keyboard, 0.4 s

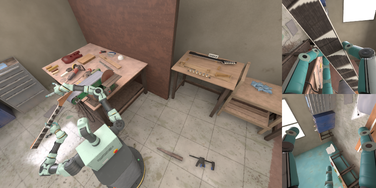R -963 784 812, -88 41 24, 10 67 -74, 142, tips 0 -82 147, 71 41 148, -72 41 147. L -1078 1044 590, -82 0 57, -25 -90 -35, 37, tips 0 42 149, 9 -16 148, -10 -16 148. Base. Camera 2022, -8 75 66, 99 11 0

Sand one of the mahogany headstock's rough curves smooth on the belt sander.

R> d3 r2 w5 index 0 0 -1 L> d3 r3 w6 x15
